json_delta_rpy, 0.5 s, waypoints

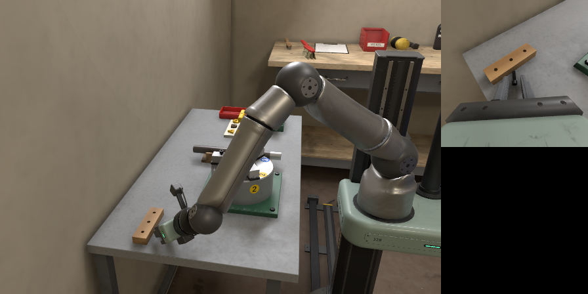R 245 -595 24, -44 -65 -61, -83 56 0, 25. Base. Camera 1021 -273 677, -88 -18 -44, -20 98 0

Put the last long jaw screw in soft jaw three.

{"arm": {"position": {"x": -1.6, "y": -2.6, "z": -8.0}, "rotation": {"roll": 0.0, "pitch": 0.0, "yaw": 0.1}, "grip": 0.00}, "base": {"forward": -0.1, "left": 0.0, "turn_left": 0.0}}
